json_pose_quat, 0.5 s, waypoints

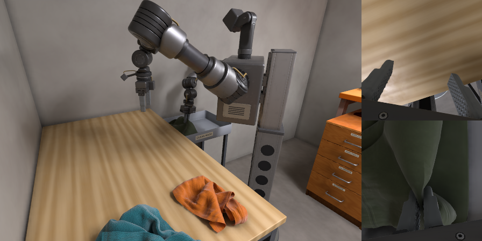R 429 -252 726, 11 13 -99, -61 -78 -17, 7. L 437 291 1022, 0 0 -100, 25 -97 0, 80. Base. Camera -19 1055 1320, 32 -86 -39, -94 -35 0
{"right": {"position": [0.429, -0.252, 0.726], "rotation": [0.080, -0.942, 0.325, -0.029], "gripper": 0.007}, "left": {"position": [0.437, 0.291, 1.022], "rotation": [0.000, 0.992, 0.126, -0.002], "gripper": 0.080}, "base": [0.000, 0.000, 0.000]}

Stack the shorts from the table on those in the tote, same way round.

{"right": {"position": [0.411, -0.273, 0.692], "rotation": [0.134, -0.935, 0.325, -0.051], "gripper": 0.005}}
